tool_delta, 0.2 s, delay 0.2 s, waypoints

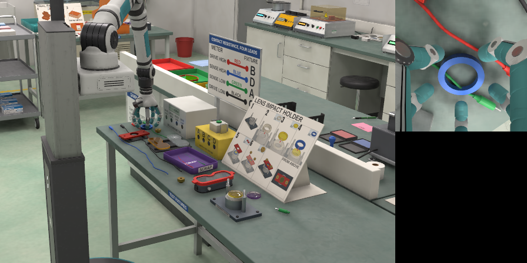R -229 837 2577, 0 100 0, -18 0 98, 72, tips 0 -44 146, 42 -13 146, 26 36 146, -26 36 147, -42 -13 147. Base. Camera 861, 1 32 95, 100 -2 0

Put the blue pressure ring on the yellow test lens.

R499500508500500500494t500502500i496501500m499498500r501498500l504501500 B500501500
